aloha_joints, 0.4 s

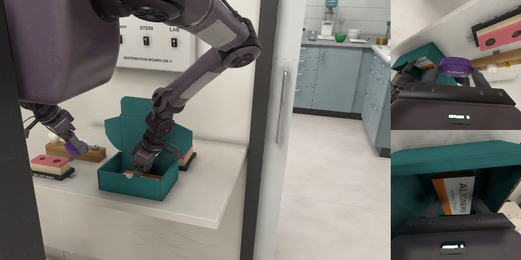R joints 67 19 -119 77 -33 -3 56, 425 -6 23, 0 34 -94, -100 -1 0, 74. L joints -2 63 -40 121 -27 -38 64, 385 187 126, 43 -25 -87, 49 87 0, 75. Torso joints 943. Base. Camera -463 -454 582, 89 27 -37, 30 -95 2
[-0.043, 1.097, -0.698, 2.110, -0.470, -0.661, 1.122, 0.69, 1.173, 0.330, -2.074, 1.348, -0.579, -0.049, 0.976, 0.67, 0.943, 0.000, 0.000, 0.000]

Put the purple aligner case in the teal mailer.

[-0.037, 1.086, -0.700, 2.109, -0.476, -0.671, 1.122, 0.67, 1.175, 0.335, -2.071, 1.357, -0.583, -0.054, 0.977, 0.79, 0.943, 0.000, 0.000, 0.000]
